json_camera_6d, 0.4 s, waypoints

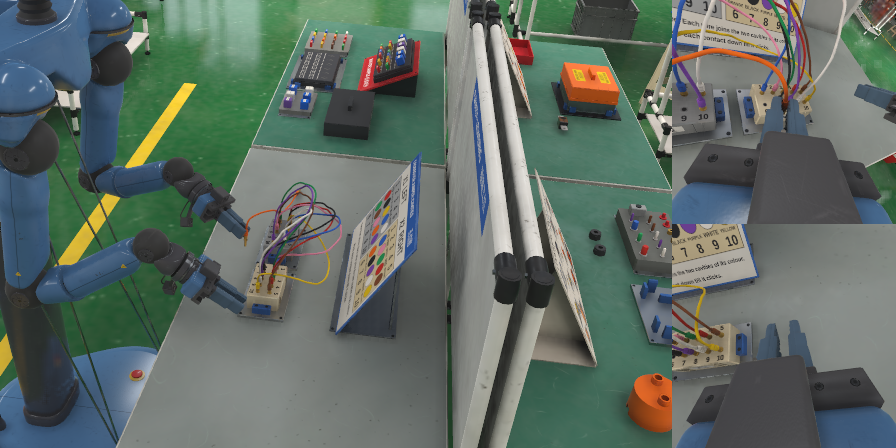R -213 172 1633, 78 57 28, -11 56 -82, 15. L -228 17 1821, 73 65 -20, -47 27 -84, 8. Base. Camera 1189, 6 -83 -56
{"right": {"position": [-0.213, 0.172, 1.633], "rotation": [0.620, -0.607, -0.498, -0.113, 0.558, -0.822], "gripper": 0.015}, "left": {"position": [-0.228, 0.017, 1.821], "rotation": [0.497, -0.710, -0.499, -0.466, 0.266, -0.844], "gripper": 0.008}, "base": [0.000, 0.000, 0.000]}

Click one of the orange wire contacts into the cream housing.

{"right": {"position": [-0.213, 0.172, 1.633], "rotation": [0.620, -0.606, -0.498, -0.113, 0.559, -0.822], "gripper": 0.015}, "left": {"position": [-0.198, 0.053, 1.824], "rotation": [0.501, -0.691, -0.521, -0.245, 0.464, -0.851], "gripper": 0.000}, "base": [0.000, 0.000, 0.000]}
